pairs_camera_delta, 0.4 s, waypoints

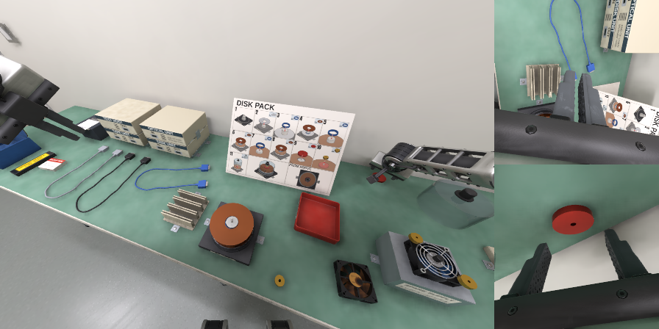R 546 30 657, 45 26 85, -67 -53 52, 64. L -351 -66 331, 0 27 96, 41 -88 25, 6. Base. Head 0 46. Camera 534, 0 -70 -72

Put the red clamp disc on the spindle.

R: position x=+4 y=+16 z=+20 rotation rx=+0.1 ry=+0.0 rz=+0.0 | L: position x=+0 y=+0 z=+0 grip=+2 | base forward=+0 left=+0 turn_left=+0.0
